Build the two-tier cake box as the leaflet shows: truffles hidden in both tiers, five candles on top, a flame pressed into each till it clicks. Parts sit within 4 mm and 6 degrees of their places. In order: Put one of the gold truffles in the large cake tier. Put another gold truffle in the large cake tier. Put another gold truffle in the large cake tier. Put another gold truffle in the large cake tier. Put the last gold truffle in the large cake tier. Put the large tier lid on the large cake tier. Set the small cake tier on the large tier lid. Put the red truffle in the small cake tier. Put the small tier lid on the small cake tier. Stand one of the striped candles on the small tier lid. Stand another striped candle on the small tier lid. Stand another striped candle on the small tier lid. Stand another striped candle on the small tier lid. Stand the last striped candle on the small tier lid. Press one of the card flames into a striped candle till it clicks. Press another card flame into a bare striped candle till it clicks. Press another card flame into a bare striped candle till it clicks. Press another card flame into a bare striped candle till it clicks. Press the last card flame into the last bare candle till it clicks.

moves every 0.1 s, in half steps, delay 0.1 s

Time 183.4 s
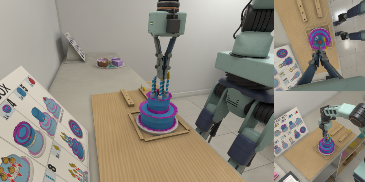C523 R523541381500600500595500531003e595422386

hold
hold
R500502500
R501500497
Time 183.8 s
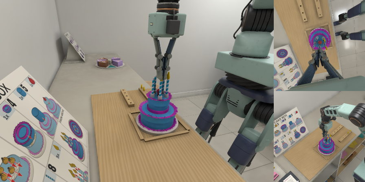C523 R522541381500600499595501531003e595422386

hold
R500500500
hold
hold
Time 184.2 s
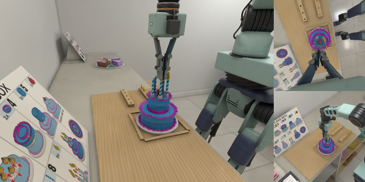C523 R523541381500600500595500531003e595422386

R500500500500500500510
R500500500500500500508
hold
hold
